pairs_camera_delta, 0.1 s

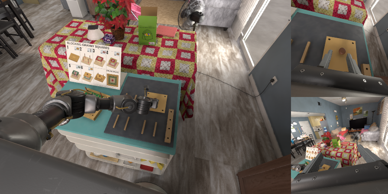R 520 -52 273, -25 -72 65, 96 -24 11, 110. L 41 17 874, 26 -13 96, 95 22 -23, 45. Base. Camera 1584, 0 -62 -79

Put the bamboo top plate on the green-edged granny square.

R: position x=-1 y=+0 z=+0 rotation rx=+0.1 ry=+0.0 rz=-0.1 | L: position x=+14 y=+3 z=+7 rotation rx=+0.7 ry=-0.6 rz=+2.9 | base forward=+0 left=+0 turn_left=+0.0
